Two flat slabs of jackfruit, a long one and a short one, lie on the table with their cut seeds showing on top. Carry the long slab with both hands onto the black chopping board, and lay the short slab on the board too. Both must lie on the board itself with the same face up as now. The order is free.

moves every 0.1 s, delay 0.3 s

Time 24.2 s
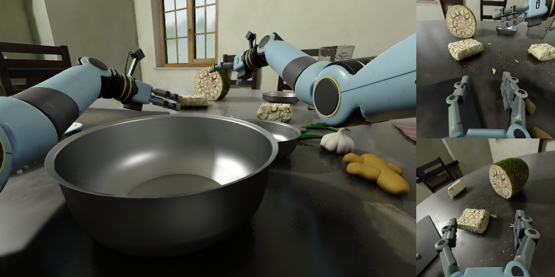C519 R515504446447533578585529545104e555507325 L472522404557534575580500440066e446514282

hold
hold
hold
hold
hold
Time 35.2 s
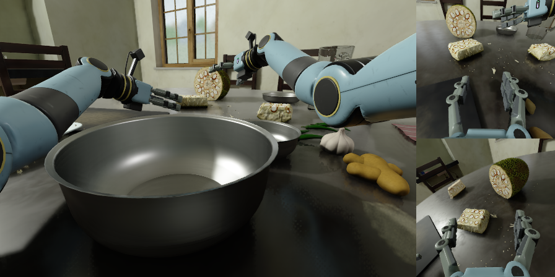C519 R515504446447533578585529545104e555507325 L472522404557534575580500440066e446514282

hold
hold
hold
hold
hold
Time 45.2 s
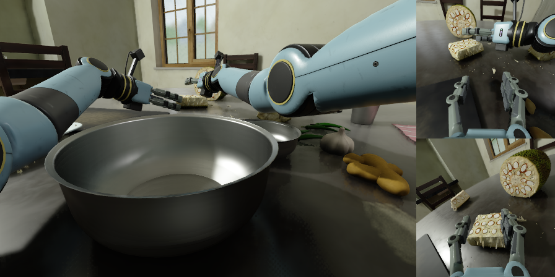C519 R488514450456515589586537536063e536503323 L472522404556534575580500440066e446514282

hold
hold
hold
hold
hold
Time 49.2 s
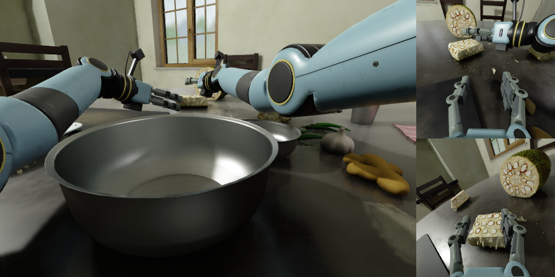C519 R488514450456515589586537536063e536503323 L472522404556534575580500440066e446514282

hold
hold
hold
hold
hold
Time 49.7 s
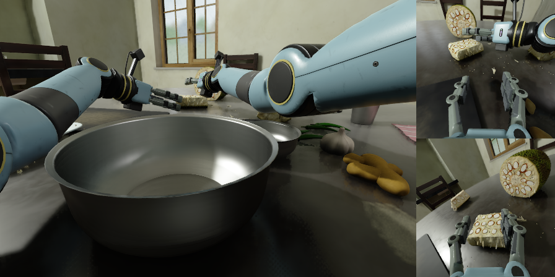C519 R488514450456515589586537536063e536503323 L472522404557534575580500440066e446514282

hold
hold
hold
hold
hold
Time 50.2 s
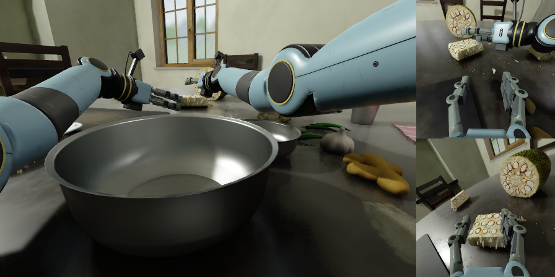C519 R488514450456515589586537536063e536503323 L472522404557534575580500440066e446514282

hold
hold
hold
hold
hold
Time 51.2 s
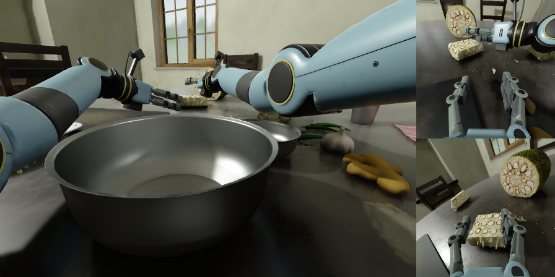C519 R488514450456515589586537536063e536503323 L472522404557534575580500440066e446514282

hold
hold
hold
hold
hold
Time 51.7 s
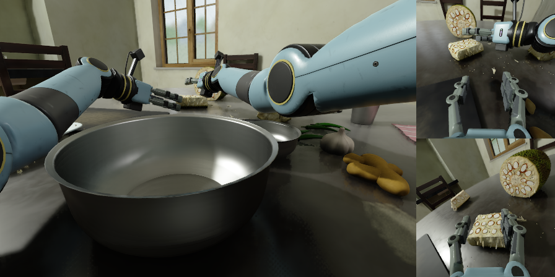C519 R488514450456515589586537536063e536503323 L472522404557534575580500440066e446514282

hold
hold
hold
hold
hold
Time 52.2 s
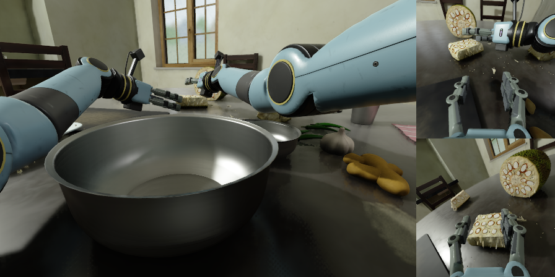C519 R488514450456515589586537536063e536503323 L472522404557534575580500440066e446514282

hold
hold
hold
hold
hold
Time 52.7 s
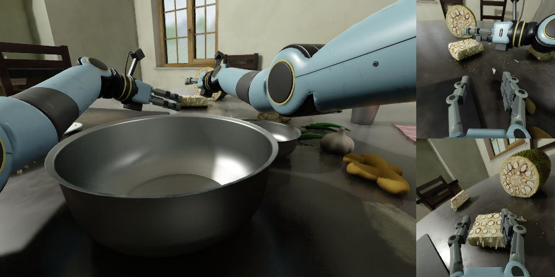C519 R488514450456515589586537536063e536503323 L472522404557534575580500440066e446514282

hold
hold
hold
hold
hold
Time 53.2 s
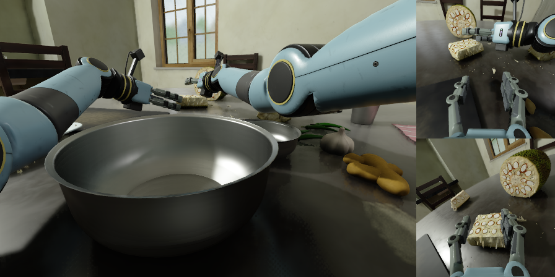C519 R488514450456515589586537536063e536503323 L472522404556534575580500440066e446514282

hold
hold
hold
hold
hold
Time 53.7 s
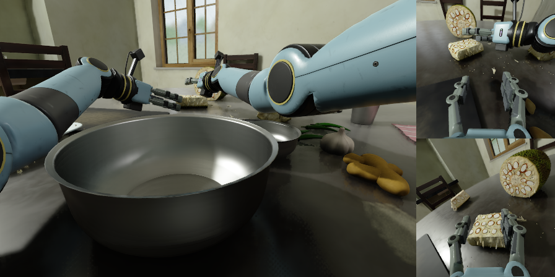C519 R488514450456515589586537536063e536503323 L472522404557534575580500440066e446514282

hold
hold
hold
hold
hold
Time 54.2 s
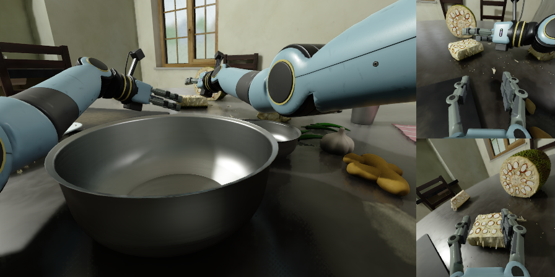C519 R488514450456515589586537536063e536503323 L472522404557534575580500440066e446514282

hold
hold
hold
hold
hold
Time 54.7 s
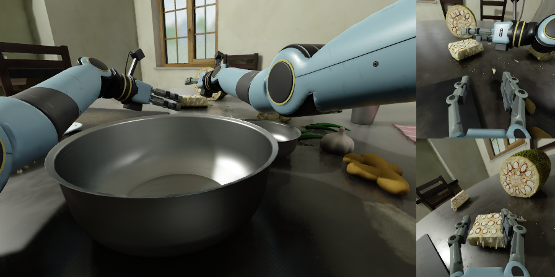C519 R488514450456515589586537536063e536503323 L472522404556534575580500440066e446514282

hold
hold
hold
hold
hold
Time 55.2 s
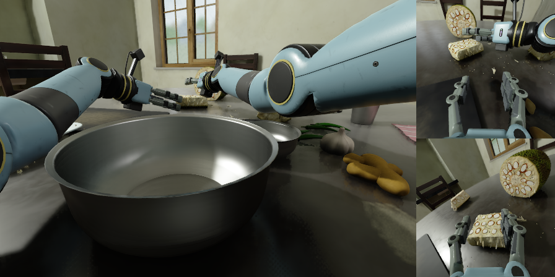C519 R488514450456515589586537536063e536503323 L472522404556534575580500440066e446514282

R499500500
R498502501
R498503502
R500503501
R501503500
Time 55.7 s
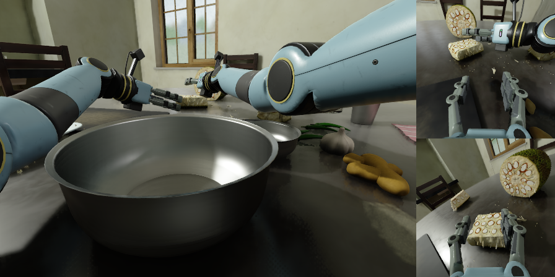C519 R488514451456515589586537536063e536501324 L472522404556534575580500440066e446514282

R501503500
R500502500
hold
hold
hold
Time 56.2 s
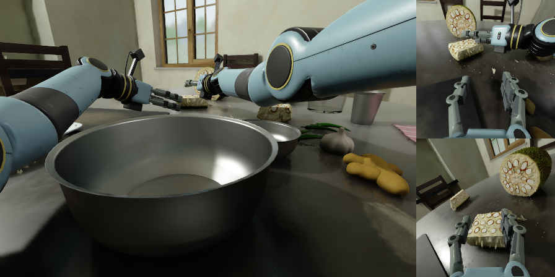C519 R488516451456515589586537536062e536497325 L472522404556534575580500440066e446514282

hold
hold
hold
hold
hold
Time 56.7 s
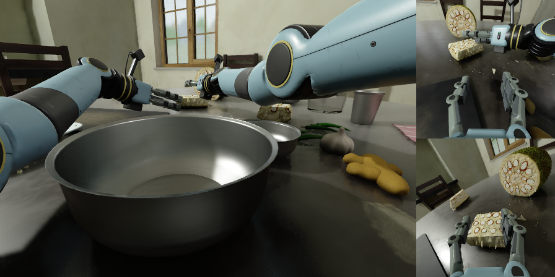C519 R488516451456515589586537536062e536497325 L472522404557534575580500440066e446514282

hold
hold
hold
hold
hold
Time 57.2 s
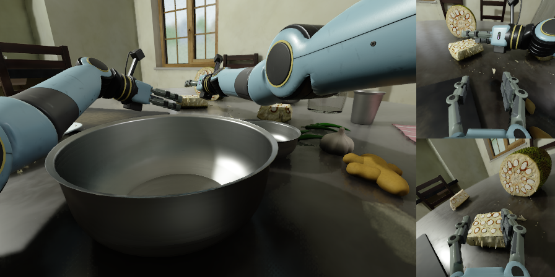C519 R488516451456515589586537536062e536497325 L472522404557534575580500440066e446514282

hold
hold
hold
hold
hold
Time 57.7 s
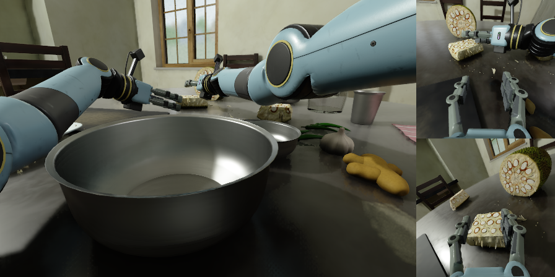C519 R488516451456515589586537536062e536497325 L472522404556534575580500440066e446514282

hold
hold
hold
hold
hold
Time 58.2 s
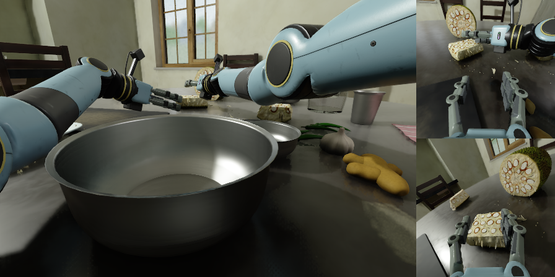C519 R488516451456515589586537536062e536497325 L472522404557534575580500440066e446514282

hold
hold
hold
hold
hold
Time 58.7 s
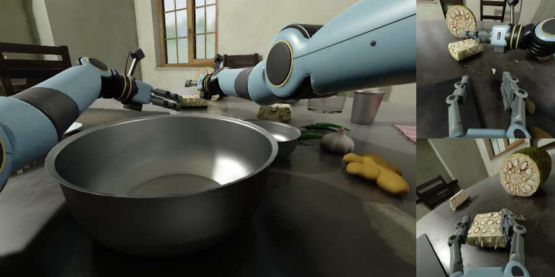C519 R488516451456515589586537536062e536497325 L472522404557534575580500440066e446514282

hold
hold
hold
hold
hold
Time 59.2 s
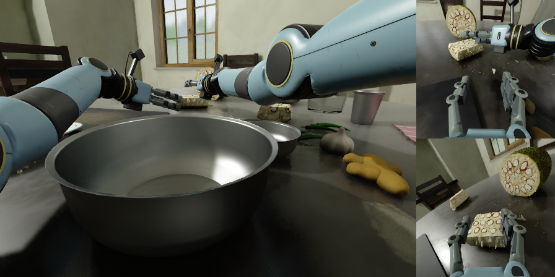C519 R488516451456515589586537536062e536497325 L472522404557534575580500440066e446514282

hold
hold
hold
hold
hold
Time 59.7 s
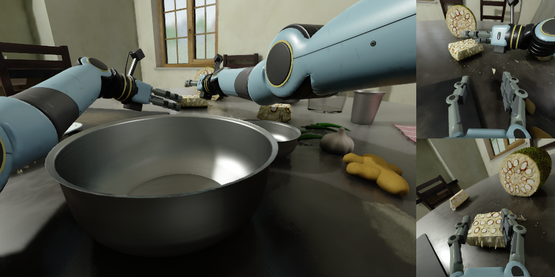C519 R488516451456515589586537536062e536497325 L472522404557534575580500440066e446514282

hold
hold
hold
hold
hold
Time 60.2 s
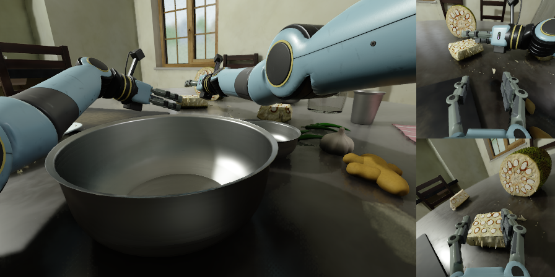C519 R488516451456515589586537536062e536497325 L472522404557534575580500440066e446514282

hold
hold
hold
hold
hold
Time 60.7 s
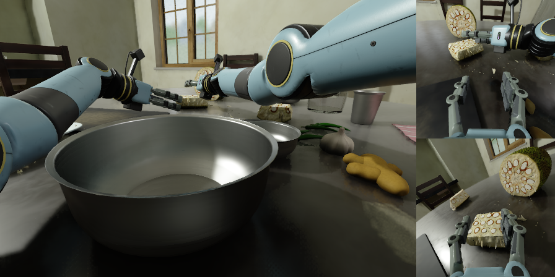C519 R488516451456515589586537536062e536497325 L472522404557534575580500440066e446514282

hold
hold
hold
hold
hold
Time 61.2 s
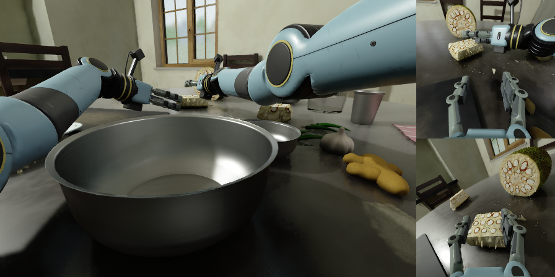C519 R488516451456515589586537536062e536497325 L472522404557534575580500440066e446514282

hold
hold
hold
hold
hold
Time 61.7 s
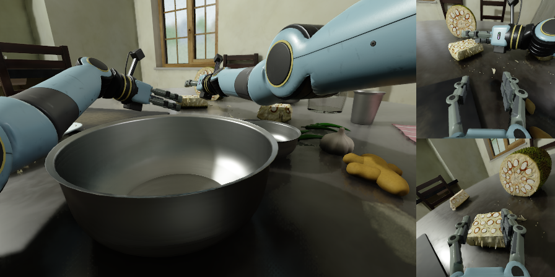C519 R488516451456515589586537536062e536497325 L472522404557534575580500440066e446514282

hold
hold
hold
hold
hold
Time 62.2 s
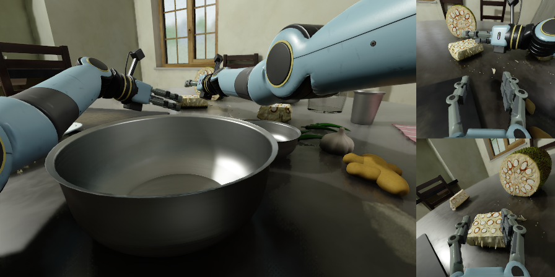C519 R488516451456515589586537536062e536497325 L472522404556534575580500440066e446514282

hold
hold
hold
hold
hold
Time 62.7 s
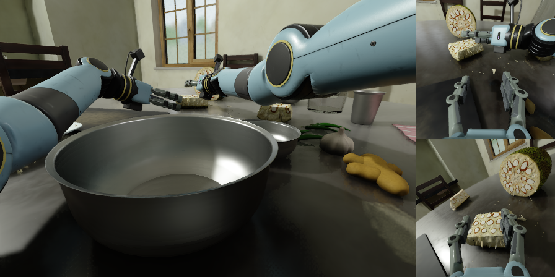C519 R488516451456515589586537536062e536497325 L472522404556534575580500440066e446514282

hold
hold
hold
hold
hold
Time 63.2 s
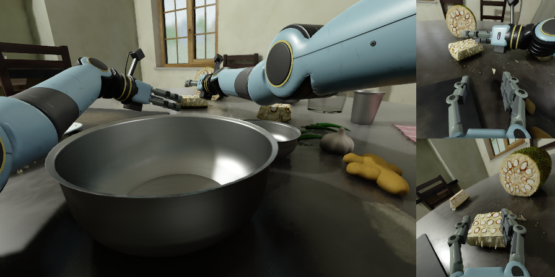C519 R488516451456515589586537536062e536497325 L472522404556534575580500440066e446514282

hold
hold
hold
R500502499
R501502499
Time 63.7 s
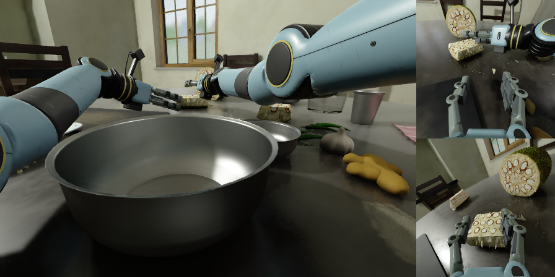C519 R488516451456515589586537536062e536497325 L472522404557534575580500440066e446514282

R503503497
R505503496
R507503495
R508503494
R508503494
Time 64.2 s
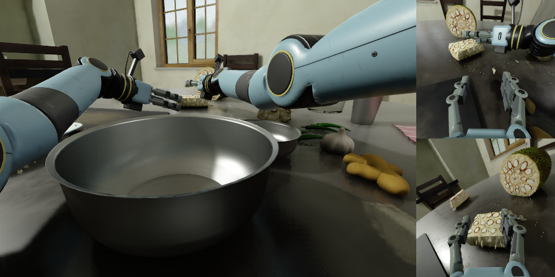C519 R488516451456515589586536536062e536500324 L472522404557534575580500440066e446514282

R508502494
R506503495
R504503496
R502503498
hold
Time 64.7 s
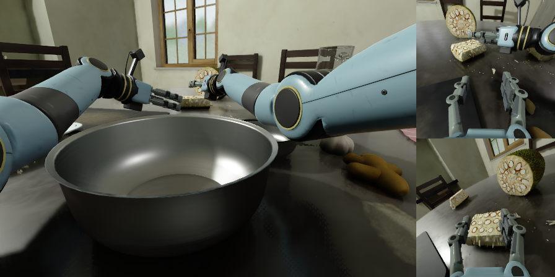C519 R492516448456515589586537536061e539511321 L472522404557534575580500440066e446514282

hold
hold
hold
hold
R499500499500499499500
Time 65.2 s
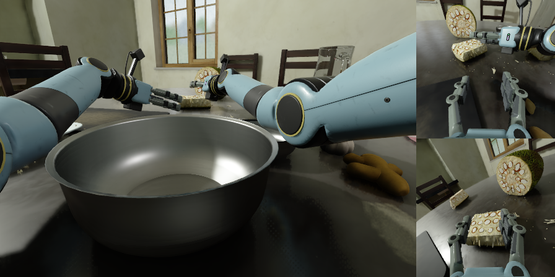C519 R493516448456515589586537536061e540513320 L472522404556534575580500440066e446514282

R497497499500498498500
R490494499500497498500
R482493498501496497500
R475496496501496496500
R471499495501497496500
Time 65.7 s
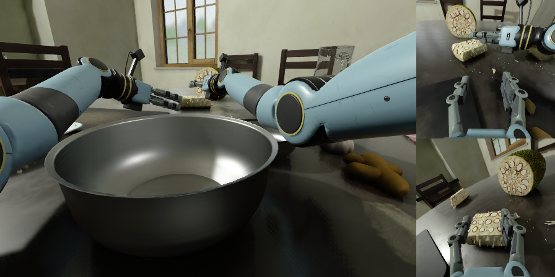C519 R491515447454515588585535539063e539511320 L472522404556534575580500440066e446514282

R471501496501498496500
R474502497501498497500
R483503498
R492505499
R498506498499499499500
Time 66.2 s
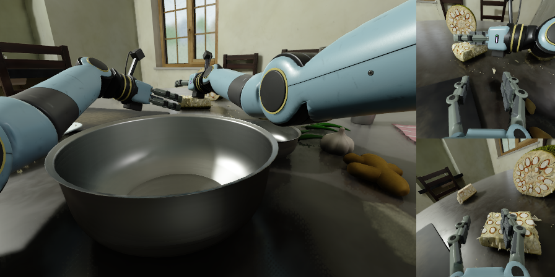C519 R478515446451517585585528544063e533505321 L472522404556534575580500440066e446514282

R500504496498498498500
R500505492495495497500
R500505488493492496500
R500504485492490495500
R499504483491489494500
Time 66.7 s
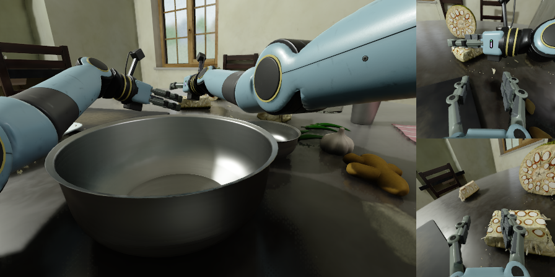C519 R474517444449519584585526546062e531502322 L472522404557534575580500440066e446514282

R500504482491488494500
R500504483491489494500
R500504486493491495500
R500504490495493496500
R500504494
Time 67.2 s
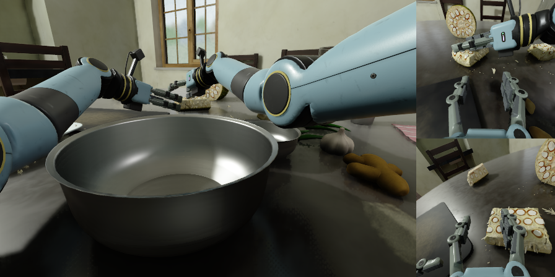C519 R474517436437536569578525558062e535506321 L472522404557534575580500440066e446514282

R500503497498499499500
hold
hold
R501504499
hold
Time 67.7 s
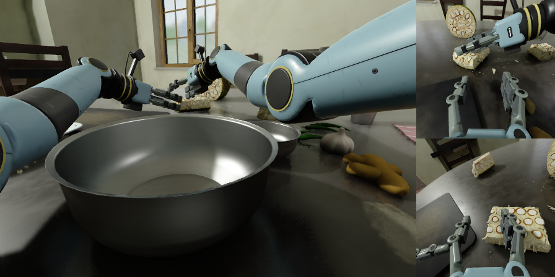C519 R474517433434543562574524563062e536505322 L472522404557534575580500440066e446514282

hold
hold
hold
hold
hold
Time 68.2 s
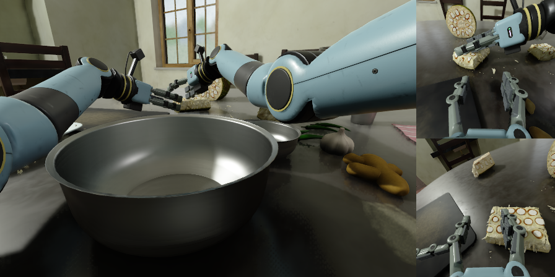C519 R474517433434543562574524563062e536505322 L472522404557534575580500440066e446514282

hold
hold
hold
hold
hold
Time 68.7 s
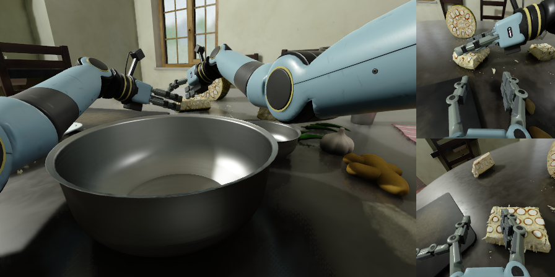C519 R474517433434543562574524563062e536505322 L472522404557534575580500440066e446514282

hold
hold
hold
hold
hold
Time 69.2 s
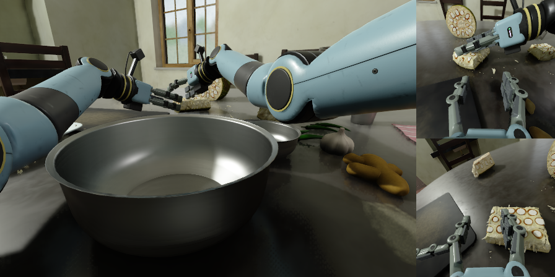C519 R474517433434543562574524563062e536505322 L472522404557534575580500440066e446514282

hold
hold
hold
hold
hold
